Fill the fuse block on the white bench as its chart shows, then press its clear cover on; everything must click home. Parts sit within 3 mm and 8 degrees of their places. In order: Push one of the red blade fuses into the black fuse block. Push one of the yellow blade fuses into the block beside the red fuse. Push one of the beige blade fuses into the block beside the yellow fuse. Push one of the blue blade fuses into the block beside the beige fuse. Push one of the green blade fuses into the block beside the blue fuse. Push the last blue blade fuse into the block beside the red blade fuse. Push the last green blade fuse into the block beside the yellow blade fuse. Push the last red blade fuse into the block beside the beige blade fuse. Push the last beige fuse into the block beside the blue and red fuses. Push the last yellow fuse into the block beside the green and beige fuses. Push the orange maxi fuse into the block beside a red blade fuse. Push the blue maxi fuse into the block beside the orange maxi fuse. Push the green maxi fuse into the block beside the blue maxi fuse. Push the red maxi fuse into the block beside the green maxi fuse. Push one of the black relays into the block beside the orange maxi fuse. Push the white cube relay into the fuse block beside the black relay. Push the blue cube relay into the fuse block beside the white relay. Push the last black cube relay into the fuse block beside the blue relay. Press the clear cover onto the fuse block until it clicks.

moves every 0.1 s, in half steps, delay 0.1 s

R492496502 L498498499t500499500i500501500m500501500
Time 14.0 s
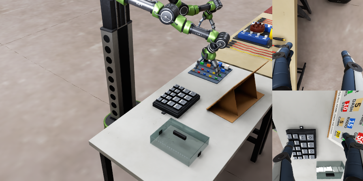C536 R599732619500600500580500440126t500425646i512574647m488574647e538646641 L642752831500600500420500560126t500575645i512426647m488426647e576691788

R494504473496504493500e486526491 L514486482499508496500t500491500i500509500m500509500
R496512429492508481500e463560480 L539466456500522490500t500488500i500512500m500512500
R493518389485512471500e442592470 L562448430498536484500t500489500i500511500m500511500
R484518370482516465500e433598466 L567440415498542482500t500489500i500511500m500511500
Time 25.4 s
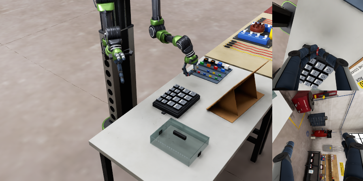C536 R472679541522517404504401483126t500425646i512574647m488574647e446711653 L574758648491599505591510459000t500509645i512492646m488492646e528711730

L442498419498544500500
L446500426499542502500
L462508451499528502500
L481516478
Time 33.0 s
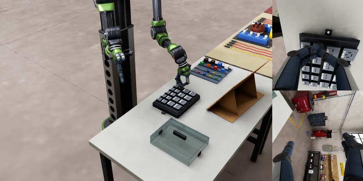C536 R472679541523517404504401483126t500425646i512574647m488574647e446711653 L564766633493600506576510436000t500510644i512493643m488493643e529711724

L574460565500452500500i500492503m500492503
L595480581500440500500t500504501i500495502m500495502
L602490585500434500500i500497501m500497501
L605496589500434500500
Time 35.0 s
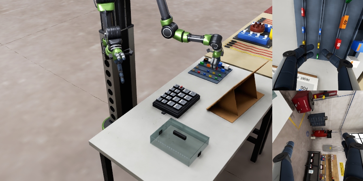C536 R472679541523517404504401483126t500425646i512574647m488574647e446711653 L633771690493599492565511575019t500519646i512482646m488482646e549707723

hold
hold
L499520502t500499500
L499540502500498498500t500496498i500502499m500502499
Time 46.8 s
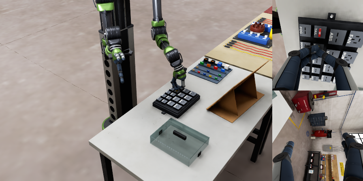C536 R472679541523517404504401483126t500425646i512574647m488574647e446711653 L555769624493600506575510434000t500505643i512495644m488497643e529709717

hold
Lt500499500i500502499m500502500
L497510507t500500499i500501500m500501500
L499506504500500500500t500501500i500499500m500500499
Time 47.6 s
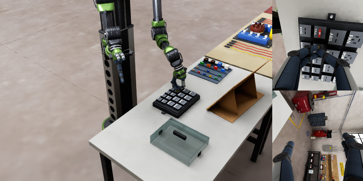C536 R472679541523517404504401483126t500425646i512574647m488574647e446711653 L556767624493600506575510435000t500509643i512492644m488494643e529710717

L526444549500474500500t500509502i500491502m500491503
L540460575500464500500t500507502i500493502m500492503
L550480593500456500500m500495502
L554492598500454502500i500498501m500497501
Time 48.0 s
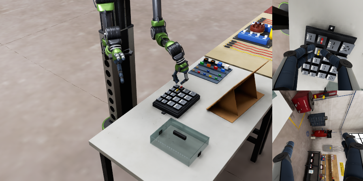C536 R472679541523517404504401483126t500425646i512574647m488574647e446711653 L561759635492600504586509450016t500518645i512484646m488484646e528711724

L554496598500452502500t500501500
L554498598502452500500m500498500
L554498598502452500500t500501500i500499500
L554500598502454500500
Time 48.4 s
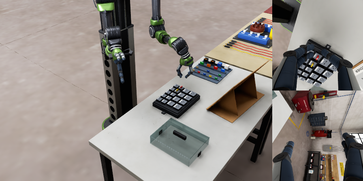C536 R472679541523517404504401483126t500425646i512574647m488574647e446711653 L571759652490599502597510476019t500519645i512483647m488482646e526711734

L554500598500454500500
L554500598502454500500
L554500598502452500500
L553500597502452500500
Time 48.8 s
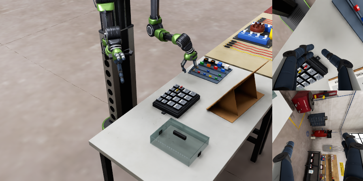C536 R472679541523517404504401483126t500425646i512574647m488574647e446711653 L580759668489599499599511504020t500519645i512482646m488482646e522711741

L552500599502452500500
L553498597501454498500
L554500598502454500500
L554500598502454500500
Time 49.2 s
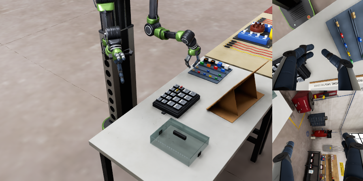C536 R472679541523517404504401483126t500425646i512574647m488574647e446711653 L589759685490599496594511531020t500519645i512482646m488482646e518711743

L554500598500454500500
L551502597501454498500
L551510597501452498500
L550520593502454500500
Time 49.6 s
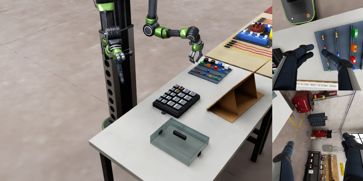C536 R472679541523517404504401483126t500425646i512574647m488574647e446711653 L597759700491599494584511553020t500519645i512482646m488482646e517711742

L543538580500456500500
L535552562502462500500
L519552539502474500500
L508540519
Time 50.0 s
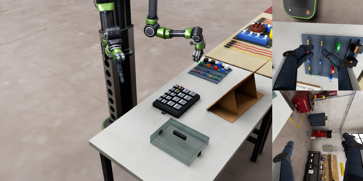C536 R472679541523517404504401483126t500425646i512574647m488574647e446711653 L605767713493599492566511574020t500519645i512482646m488482646e518711739

L501524506
L500514502
hold
hold
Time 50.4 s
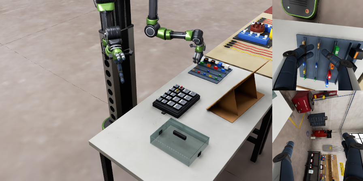C536 R472679541523517404504401483126t500425646i512574647m488574647e446711653 L605771714493599492565511575020t500519645i512482646m488482646e518711739

L498500500
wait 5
L498500500
hold
hold
L498520500500498500500t500498500i500501500
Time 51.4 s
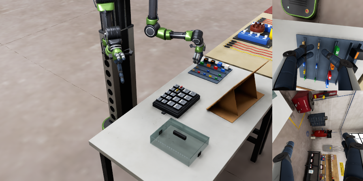C536 R472679541523517404504401483126t500425646i512574647m488574647e446711653 L605771714493599492565510575020t500519645i512482646m488482646e518711739

L498540500t500494498i500504499m500503499
L498548500t500498500i500501500m500501500
L500542502t500495498i500504499m500504499
L500528502t500501500i500500501m500499500
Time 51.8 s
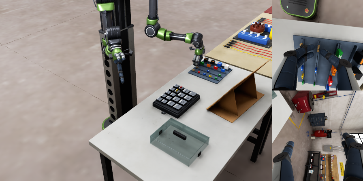C536 R472679541523517404504401483126t500425646i512574647m488574647e446711653 L605778714493599492565511575014t500515645i512484646m488484646e519711739

L500518502t500497499i500503499m500502499
Lt500503501i500499500m500500501
Li500499500
hold
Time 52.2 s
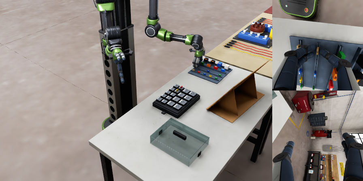C536 R472679541523517404504401483126t500425646i512574647m488574647e446711653 L605780714493599492565511576014t500516645i512485646m488484646e519711739

Lt500501501
hold
Lt500497500i500503500m500504500
Lt500495500i500504500m500505500
Lt500495500m500505500
Lt500495500i500504500m500505500
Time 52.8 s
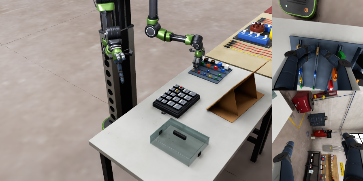C536 R472679541523517404504401483126t500425646i512574647m488574647e446711653 L605780714493599492565510575011t500515645i512486646m488487647e519711739

Lt500495500i500504500m500505500
Lt500495500i500504500m500505500
Lt500500499i500504500m500501500
Lt500497498i500501499m500503498
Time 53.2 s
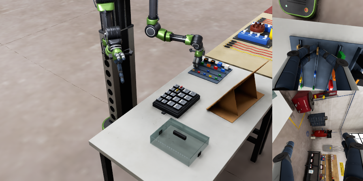C536 R472679541523517404504401483126t500425646i512574647m488574647e446711653 L605780714493599492565510575002t500510646i512490647m488491647e519711739

Lt500492496i500505498m500506497
Lt500487495i500507497m500510496
L499494502t500487494i500509496m500510496
L498464500500506498500
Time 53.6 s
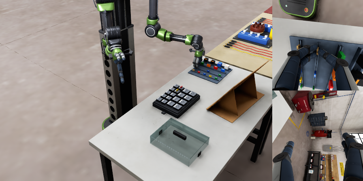C536 R472679541523517404504401483126t500425646i512574647m488574647e446711653 L605780714493599492565510575000t500509645i512491646m488492646e519711739

L498428499500514498500
L490400484500526500500t500489495
L477396464500538500500
L458416436500544502500
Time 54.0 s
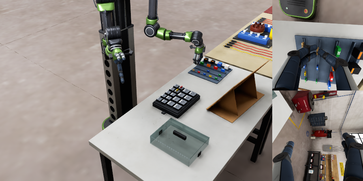C536 R472679541522517404504401483126t500425646i512574647m488574647e446711653 L604768712493599493572510569000t500508645i512491646m488492647e517711740

L447442412500548500500
L437468397498548500500
L434486390498548500500
L431496389499546502500
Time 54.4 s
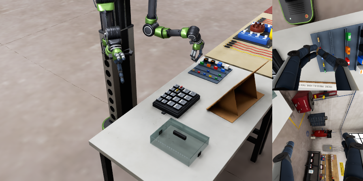C536 R472679541522517404504401483126t500425646i512574647m488574647e446711653 L597759699492600495586509549000t500508645i512491646m488492647e516711743

L431498387499546502500
L431500387499548502500
L431500387499548502500
L433500386498548500500
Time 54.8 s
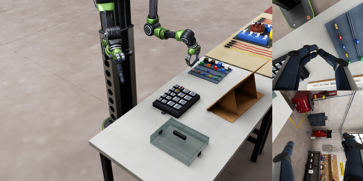C536 R472679541522517404504401483126t500425646i512574647m488574647e446711653 L584758678490600499598510520000t500508645i512491646m488492647e521711742

L433500386498546500500
L433500386498548500500
L431500387499548502500
L431500387499548502500
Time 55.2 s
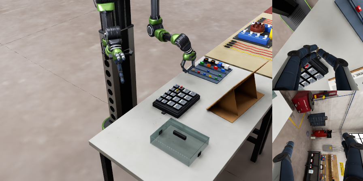C536 R472679541522517404504401483126t500425646i512574647m488574647e446711653 L573758658490600501599510492000t500508645i512491646m488492647e525711735

L431500387499546502500
L433500386498546500500
L433500388498546500500
L433504388498548500500
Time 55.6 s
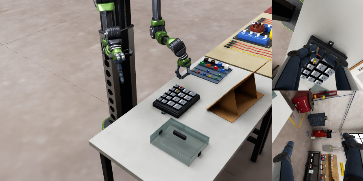C536 R472679541522517404504401483126t500425646i512574647m488574647e446711653 L561758638491599504593510465000t500508645i512491646m488492647e528711723

L434510392499548502500
L441524403499544502500
L451536421498538500500
L468540452496524501500
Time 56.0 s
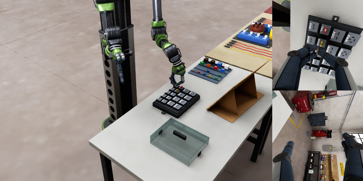C536 R472679541522517404504401483126t500425646i512574647m488574647e446711653 L550761620492599507580511441000t500508645i512491646m488492647e528708711

L485536479
L497524497
L500514502
hold
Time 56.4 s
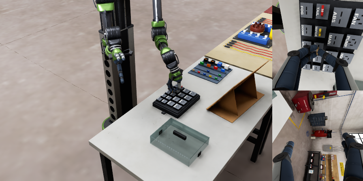C536 R472679541523517404504401483126t500425646i512574647m488574647e446711653 L548766615492599507575510434000t500508645i512491646m488492647e528707709

hold
hold
hold
hold
L501498504
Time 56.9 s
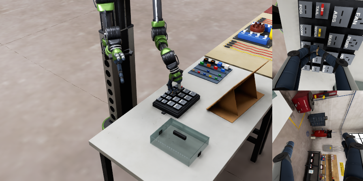C536 R472679541523517404504401483126t500425646i512574647m488574647e446711653 L548767615492599506575510435000t500508645i512491646m488492647e528707709

hold
Lt500490496i500510496m500511495
L501498504
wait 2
L500502502502506500500
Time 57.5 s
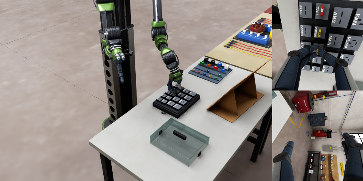C536 R472679541523517404504401483126t500425646i512574647m488574647e446711653 L548767615492599506575510435000t500509645i512491646m488492646e528707709

L499506502502510500500
L499508502
L500508502
L500508502500502500500
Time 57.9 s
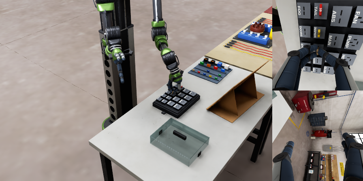C536 R472679541523517404504401483126t500425646i512574647m488574647e446711653 L548769615492599508572511431000t500509645i512491646m488492646e528707709

L500510502
L499514504
L499516504
L499516506
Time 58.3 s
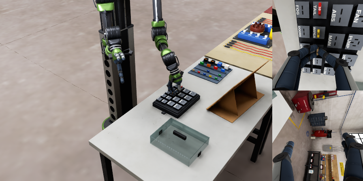C536 R472679541523517404504401483126t500425646i512574647m488574647e446711653 L548770615492599508571511431000t500509645i512492646m488492646e528707709

L499518506
hold
hold
hold
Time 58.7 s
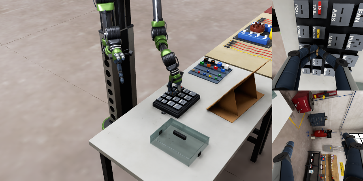C536 R472679541523517404504401483126t500425646i512574647m488574647e446711653 L548771615492599507571511431000t500508645i512492646m488492646e528707709

hold
L499508506t500493497i500507497m500508497
L499504504t500498499i500502499m500503499
L501502504t500501500i500499500m500499500
L501500504t500502500i500498500m500498500
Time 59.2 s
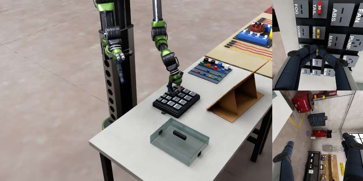C536 R472679541523517404504401483126t500425646i512574647m488574647e446711653 L548771615492599508572511431001t500509644i512491646m488491646e528707709

L501498504t500503500i500497500m500497500
L501496504t500504501
L500494502i500498500m500498500
L500494502t500503500i500499500
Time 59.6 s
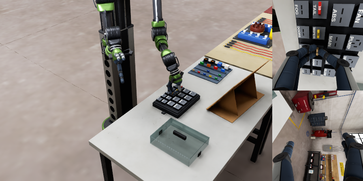C536 R472679541523517404504401483126t500425646i512574647m488574647e446711653 L548770615492599508572511431006t500512645i512488646m488488646e528707709

hold
Lt500501500i500499500m500499500
L499498502t500501501m500499500
Lt500501501m500499500
hold
L500498502
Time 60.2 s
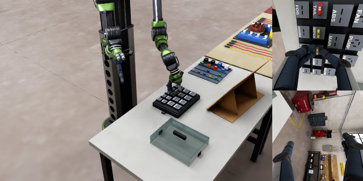C536 R472679541523517404504401483126t500425646i512574647m488574647e446711653 L548770615492599508572511431011t500515646i512487646m488487647e528707709

L499490502500496500500
L499482502498492499500
L499482502
L499488502500496500500
hold
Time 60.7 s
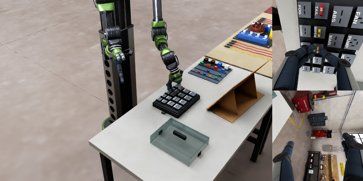C536 R472679541523517404504401483126t500425646i512574647m488574647e446711653 L548768615493600507574510433011t500515646i512486646m488486647e528707709

hold
hold
Lt500492498i500506499m500507498
Li500508498m500508497
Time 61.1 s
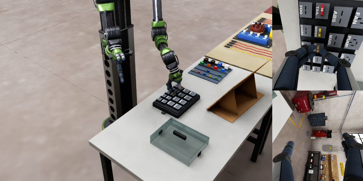C536 R472679541523517404504401483126t500425646i512574647m488574647e446711653 L547767615492599507574511434008t500513645i512487646m488488646e528707709

Lt500492498m500508497
Lt500495499i500507498m500506498
Lm500504499
hold
